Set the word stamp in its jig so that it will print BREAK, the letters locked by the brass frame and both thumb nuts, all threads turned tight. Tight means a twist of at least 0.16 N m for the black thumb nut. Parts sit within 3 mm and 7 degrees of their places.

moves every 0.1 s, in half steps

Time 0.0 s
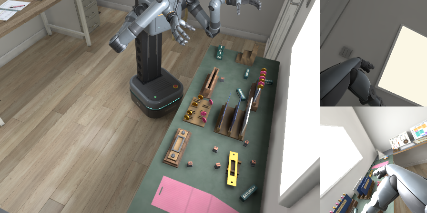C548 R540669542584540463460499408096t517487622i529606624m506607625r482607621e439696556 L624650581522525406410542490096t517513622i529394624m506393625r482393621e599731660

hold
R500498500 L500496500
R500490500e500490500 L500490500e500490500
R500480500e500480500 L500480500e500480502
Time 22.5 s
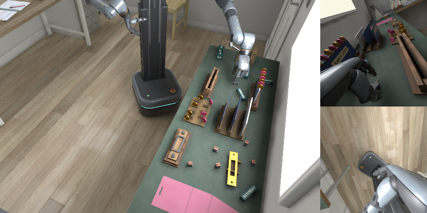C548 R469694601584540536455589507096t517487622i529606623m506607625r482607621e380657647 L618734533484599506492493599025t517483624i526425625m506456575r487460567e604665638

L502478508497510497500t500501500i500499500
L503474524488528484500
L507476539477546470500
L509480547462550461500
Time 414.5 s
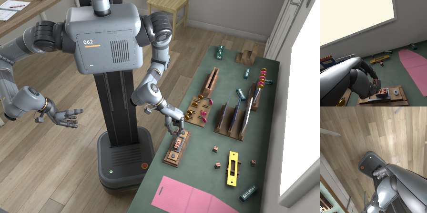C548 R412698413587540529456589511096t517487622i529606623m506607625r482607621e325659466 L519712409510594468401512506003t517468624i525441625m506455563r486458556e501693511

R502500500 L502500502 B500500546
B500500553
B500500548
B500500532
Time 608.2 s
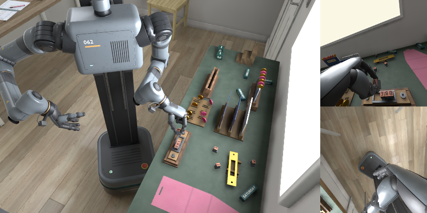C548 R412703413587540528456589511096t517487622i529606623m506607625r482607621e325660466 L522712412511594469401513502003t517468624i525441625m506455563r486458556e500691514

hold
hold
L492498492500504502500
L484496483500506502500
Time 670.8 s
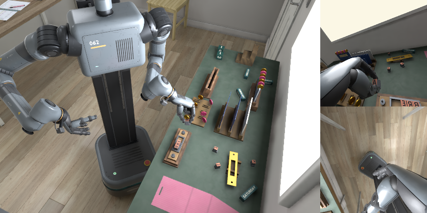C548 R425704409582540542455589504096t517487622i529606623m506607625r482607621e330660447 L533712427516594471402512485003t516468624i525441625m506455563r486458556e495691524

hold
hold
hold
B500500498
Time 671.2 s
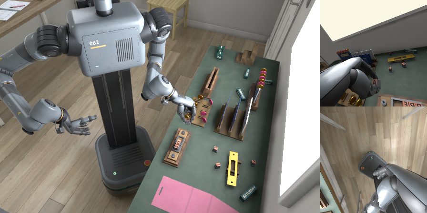C548 R425704409582540542455589504096t517487622i529606623m506607625r482607621e330660447 L534712427516594471402512485003t516468624i525441625m506455563r486458556e495691524

B500500489
B500500471
R498500500 B500500454
L498500498 B500500447
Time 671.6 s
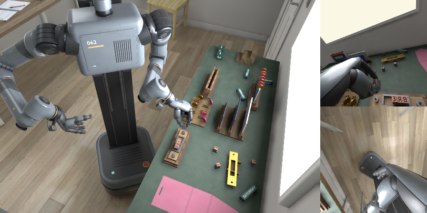C548 R418704411585540534455589508096t517487622i529606623m506607625r482607621e327660455 L528712418513594470401512494003t516468624i525441625m506455563r486458556e498691520

B500500454
B500500469
L502500502
R504500499
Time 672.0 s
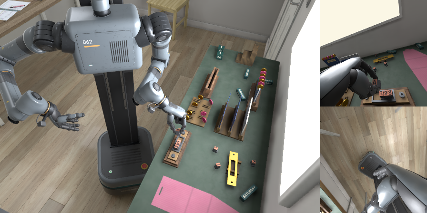C548 R412704413588540527456589512096t517487622i529606623m506607625r482607621e325660467 L522712412511594469401512502003t516468624i525441625m506455563r486458556e501691514

L502500502
hold
hold
hold
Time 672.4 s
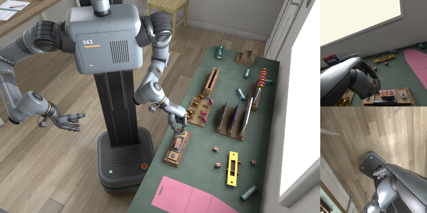C548 R412704413588540527456589511096t517487622i529606623m506607625r482607621e325660466 L522712412511594469401512502003t516468624i525441625m506455563r486458556e501691514

hold
L492498492500504500500
L483496481502506500500
L481500478500508500500
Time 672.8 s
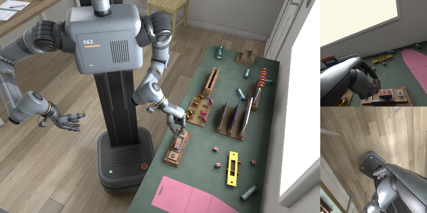C548 R412704413588540527456589511096t517487622i529606623m506607625r482607621e325660466 L520711410510595469401512505003t516468623i525441625m506455563r486458556e501692512

L481504480498508500500
L489502488
L497500497
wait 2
B500500502
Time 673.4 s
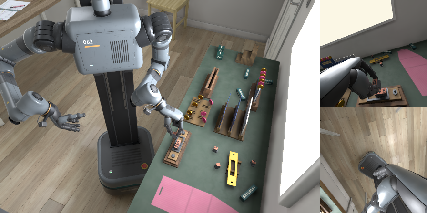C548 R412704413588540527456589511096t517487622i529606623m506607625r482607621e325660466 L518712408509594468401512507003t516468624i525441625m506455563r486458556e501693510

B500500511
B500500529
R502500500 B500500546
L502500502 B500500553
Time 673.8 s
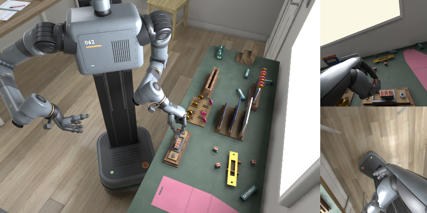C548 R418704411585540534455589508096t517487622i529606623m506607625r482607621e327660457 L523712414512594469401512500003t516468624i525441625m506455563r486458556e499693515

B500500547
B500500531
B500500512
L498500498
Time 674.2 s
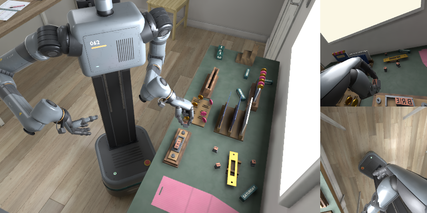C548 R426704409581540543455589503096t517487622i529606623m506607625r482607621e330660445 L531712423515594470401512490003t516468624i525441625m506455563r486458556e495693521

hold
hold
hold
hold
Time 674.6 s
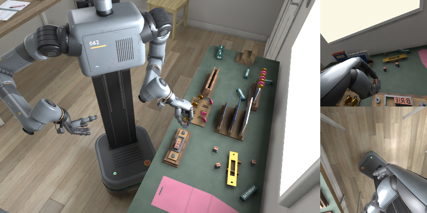C548 R425704409581540542455589504096t517487622i529606623m506607625r482607621e330660446 L530712422515594470401512490003t516468624i525441625m506455563r486458556e496693521

hold
L506498509500498500500
L513496520502494502500
L516498525502492500500
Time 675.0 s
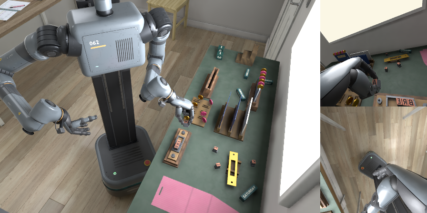C548 R425704409582540542455589504096t517487622i529606623m506607625r482607621e330660446 L532711424515595471401512488003t516468623i525441625m506455563r486458556e495692522

L514502524500492498500t505484495
L509502514
hold
hold
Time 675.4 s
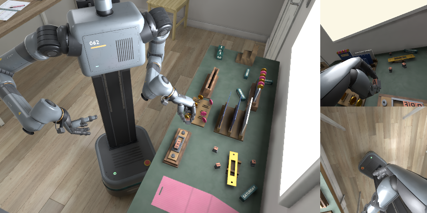C548 R425704409581540542455589504096t517487622i529606623m506607625r482607621e330660446 L534712428517594471402513485003t517468624i525441625m506455563r486458556e495691524

hold
B500500495
B500500480
B500500461
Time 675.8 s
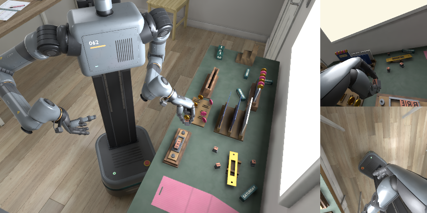C548 R423704410583540539455589505096t517487622i529606623m506607625r482607621e330660448 L532712424516594471401513488003t517468624i525441625m506455563r486458556e495691523

R498500500 L498500498 B500500449
R496500501 B500500449
B500500460
B500500478
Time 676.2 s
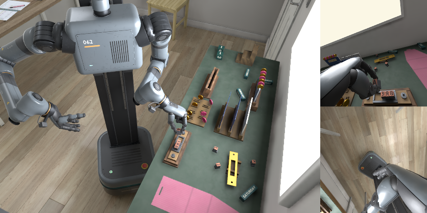C548 R412704413588540527456589512096t517487622i529606623m506607625r482607621e325660465 L522712412512594469401513502003t517468624i525441625m506455563r486458556e500691514

R504500499
L502500502
hold
hold
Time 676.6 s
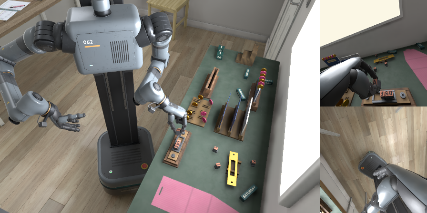C548 R412704413588540527456589512096t517487622i529606623m506607625r482607621e325660466 L522712412511594469401513502003t517468624i525441625m506455563r486458556e500691514

L500500500
hold
hold
L492498492500504500500
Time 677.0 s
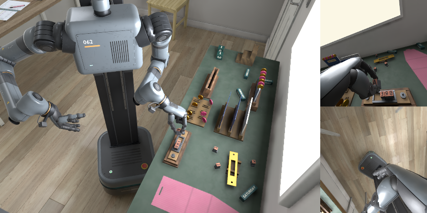C548 R412704413588540527456589511096t517487622i529606623m506607625r482607621e325660466 L522712412511594469401513502003t517468624i525441625m506455563r486458556e500691514

L484496483500506502500
L481498478500508502500
L481502480500508500500t503483495e517506484
L489502488e520504489
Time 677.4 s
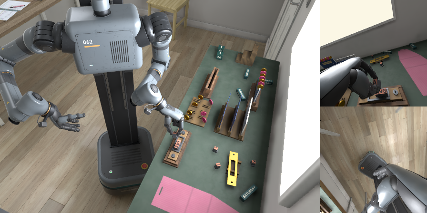C548 R412704413588540527456589512096t517487622i529606623m506607625r482607621e325660466 L518712408509594469401512508003t517468624i525441625m506455563r486458556e502693510

L497502497
hold
hold
B500500502
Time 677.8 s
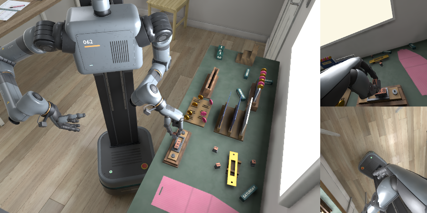C548 R412704413588540527456589512096t517487622i529606623m506607625r482607621e325660466 L518712407509594468401512508003t516468624i525441625m506455563r486458556e503693510

B500500511
B500500529
R502500500 L502500502 B500500545
B500500552
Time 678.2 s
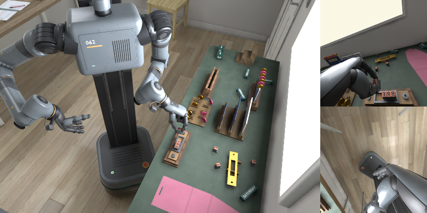C548 R419704411585540536455589507096t517487622i529606623m506607625r482607621e327660457 L525712415512594470401512498003t516468624i525441625m506455563r486458556e501693515

B500500546
B500500532
hold
hold
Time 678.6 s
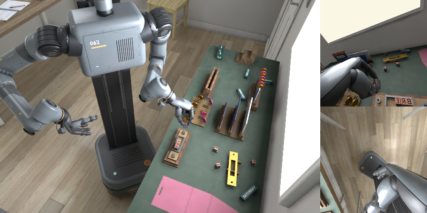C548 R426704409581540543455589504096t517487622i529606623m506607625r482607621e330660446 L531712422514594470401512490003t516468624i525441625m506455563r486458556e497693521

hold
hold
hold
hold
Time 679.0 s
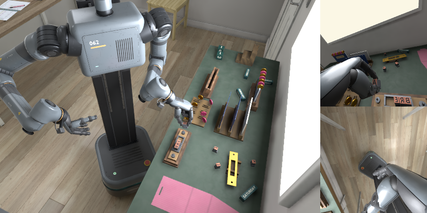C548 R425704409582540542455589504096t517487622i529606623m506607625r482607621e330660446 L530712422514594470401512491003t516468624i525441625m506455563r486458556e498693520

hold
L500500502
L507498511500496500500
L513496520500494500500
L516498525500492500500
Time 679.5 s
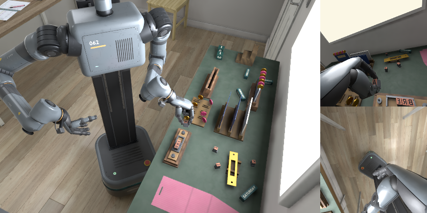C548 R425704409582540542455589504096t517487622i529606623m506607625r482607621e330660447 L531711424515594471401512488003t516468624i525441625m506455563r486458556e497692522

L516504523500492498500
L509502514
hold
hold
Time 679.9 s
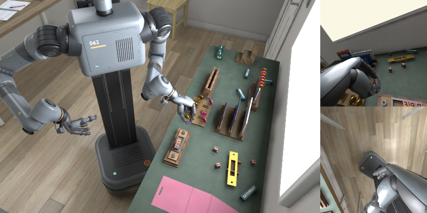C548 R425704409582540542455589504096t517487622i529606623m506607625r482607621e330660446 L534712427517594471402513485003t516468624i525441625m506455563r486458556e497691525

hold
B500500495
B500500480
B500500461
R498500500 L498500498 B500500448
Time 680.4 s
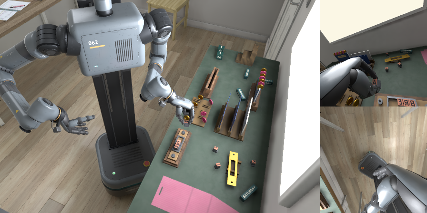C548 R421704410584540537455589506096t517487622i529606623m506607625r482607621e328660453 L531712422515594470401513490003t516468624i525441625m506455563r486458556e499691521

R496500501 B500500449
B500500460
B500500479
R504500499
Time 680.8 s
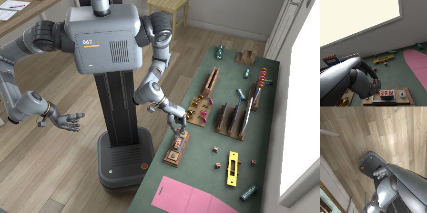C548 R411704413588540527456589512096t517487622i529606623m506607625r482607621e325660467 L521712411512594469401513503003t516468624i525441625m506455563r486458556e503691514

L502500502
hold
hold
L500500500
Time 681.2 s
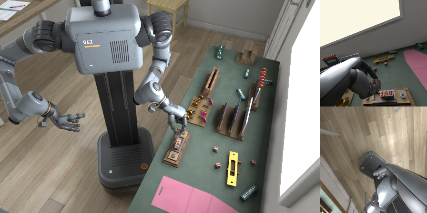C548 R412704413588540527456589512096t517487622i529606623m506607625r482607621e325660466 L522712412512594469401513502003t516468624i525441625m506455563r486458556e503691514

hold
hold
L500500498
L492498492500504502500
